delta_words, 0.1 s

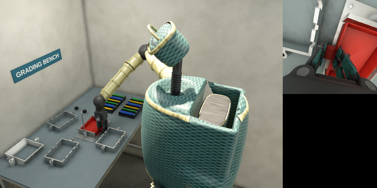R -296 1056 1346, 0 100 0, -92 0 39, 27. Base. Camera 1084, 0 50 87, 100 1 0

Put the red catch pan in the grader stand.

R down 2 away 1 tipaway 0 close 11 B500500500
